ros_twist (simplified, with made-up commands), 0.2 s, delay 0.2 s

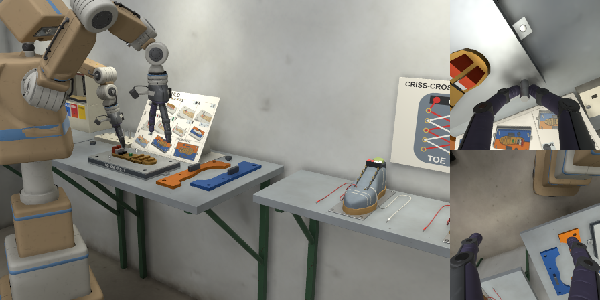R 327 -344 255, 0 0 -100, 0 100 0, 126, tips 0 -74 146, 0 74 147. L 388 305 55, 21 -4 -98, 11 99 -1, 9, tips 0 13 146, 0 -13 146. Base. Camera -139 -1639 593, 45 85 -28, 88 -47 0

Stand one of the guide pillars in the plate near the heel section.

right_twist: {linear: {x: 0.000, y: 0.000, z: 0.000}, angular: {x: 0.00, y: 0.00, z: 0.00}}
right_gripper: {position: 0.126}
right_thumb: {thumb_x: 0.000, thumb_y: 0.000, thumb_z: 0.000}
right_index: {index_x: 0.000, index_y: 0.000, index_z: 0.000}
left_twist: {linear: {x: 0.000, y: 0.000, z: 0.000}, angular: {x: 0.00, y: 0.00, z: 0.00}}
left_gripper: {position: 0.000}
left_thumb: {thumb_x: 0.000, thumb_y: 0.013, thumb_z: 0.011}
left_index: {index_x: 0.000, index_y: -0.025, index_z: 0.015}
cmd_vel: {linear: {x: 0.000, y: 0.000}, angular: {z: 0.00}}
